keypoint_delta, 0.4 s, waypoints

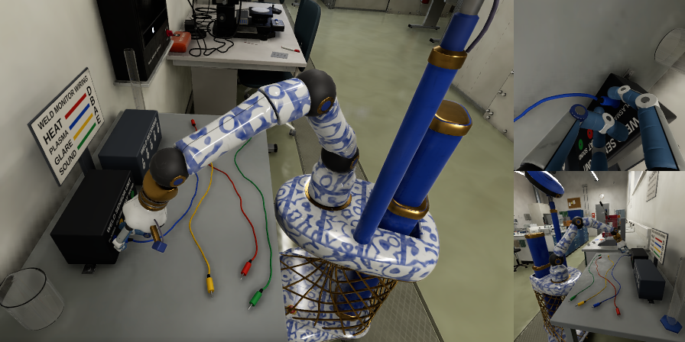R -252 591 421, -46 89 -2, -89 -46 -3, 34, tips 0 29 102, 20 11 147, -20 11 146. Base. Camera 650, 5 65 76, 100 -7 0

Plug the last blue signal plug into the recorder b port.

R514476499496498508505502518t500500500i500499500m500500500
